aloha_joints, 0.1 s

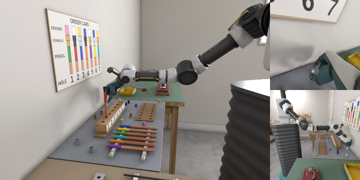R joints 33 33 52 9 -51 62, 571 -597 931, 35 15 -93, 39 -92 0, 11, tips 15 28 124, 15 66 126, 7 44 74, -10 40 66, -21 39 60. Torso joints 439. Base. Camera 612 414 1254, -20 -95 -26, -98 21 -1
[0.584, 0.574, 0.908, 0.151, -0.893, 1.075, 0.12, 0.015, 0.028, 0.124, 0.015, 0.066, 0.126, 0.007, 0.044, 0.074, -0.010, 0.040, 0.066, -0.021, 0.039, 0.060, 0.439, 0.000, 0.000, 0.000]

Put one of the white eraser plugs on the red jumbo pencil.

[0.587, 0.569, 0.894, 0.139, -0.884, 1.079, 0.12, 0.015, 0.028, 0.124, 0.015, 0.066, 0.126, 0.007, 0.044, 0.075, -0.010, 0.040, 0.066, -0.021, 0.039, 0.060, 0.439, 0.000, 0.000, 0.000]
